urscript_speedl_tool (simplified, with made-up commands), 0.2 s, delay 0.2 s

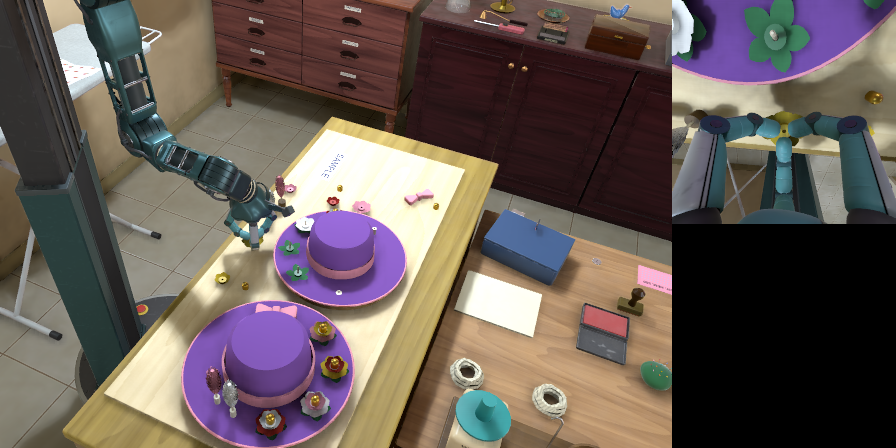R -148 958 973, 0 100 0, -73 0 -68, 12, tips 0 -14 136, 12 7 136, -13 7 136. Base. Camera 1001, 4 68 74, 100 -5 0

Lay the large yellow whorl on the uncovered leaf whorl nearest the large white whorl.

speedl(in_tool([0.129, -0.091, -0.114, -0.01, 0.01, -0.08]), a=5)
rq_move(255)
set_thumb([0.000, 0.000, 0.000])
set_index([0.000, 0.000, 0.000])
set_middle([0.000, 0.000, 0.000])
set_base([0.000, 0.000, 0.00])
